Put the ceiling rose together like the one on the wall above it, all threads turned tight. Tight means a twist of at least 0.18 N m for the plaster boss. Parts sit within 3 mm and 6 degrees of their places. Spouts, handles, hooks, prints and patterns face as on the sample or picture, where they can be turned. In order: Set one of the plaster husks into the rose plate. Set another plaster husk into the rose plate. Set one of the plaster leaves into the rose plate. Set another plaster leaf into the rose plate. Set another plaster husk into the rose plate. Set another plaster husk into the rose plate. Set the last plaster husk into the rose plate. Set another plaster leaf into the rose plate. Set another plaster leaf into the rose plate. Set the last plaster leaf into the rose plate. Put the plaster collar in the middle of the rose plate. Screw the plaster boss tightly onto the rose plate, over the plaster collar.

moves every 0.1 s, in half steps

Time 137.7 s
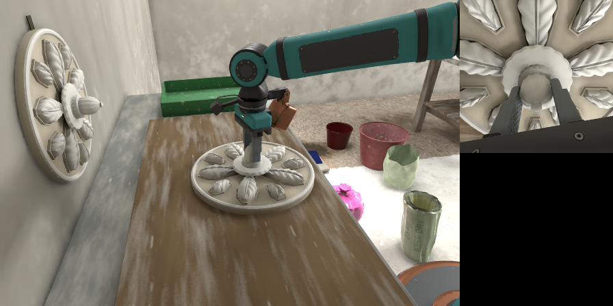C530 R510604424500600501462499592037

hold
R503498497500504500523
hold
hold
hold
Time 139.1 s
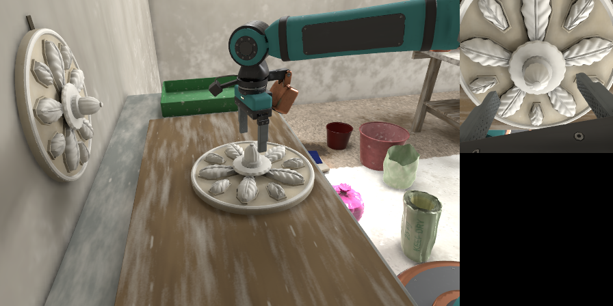C530 R510591424500600500463500593100

R503432499
R503450499
R503466499
R503480499
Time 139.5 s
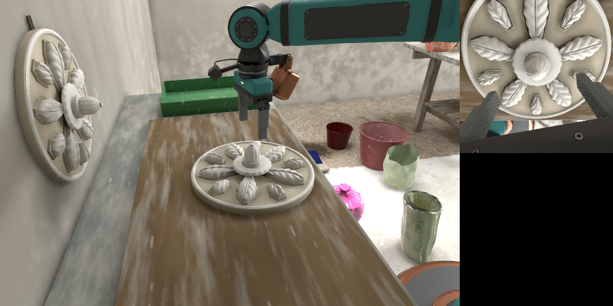C530 R510584424500600500463500593100

hold
hold
hold
hold
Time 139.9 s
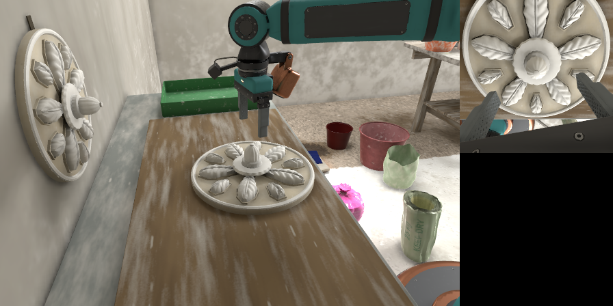C530 R510583424500600500463500593100

hold
hold
hold
hold
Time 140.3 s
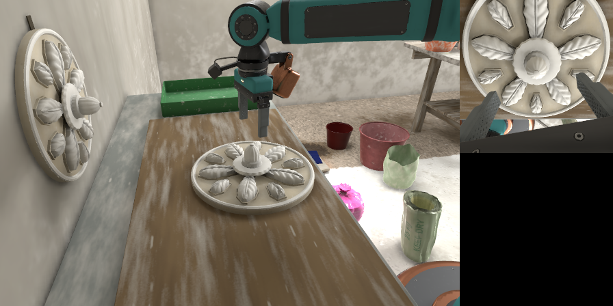C530 R510583424500600500463500593100

hold
hold
hold
hold
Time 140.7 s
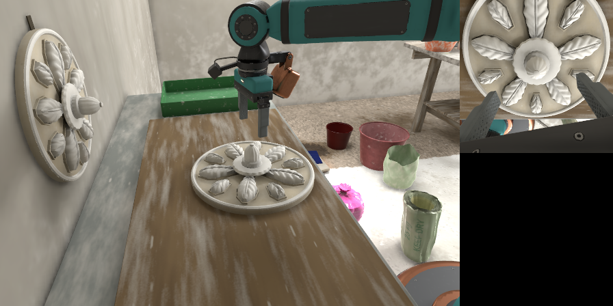C530 R510583424500600500463500593100

done
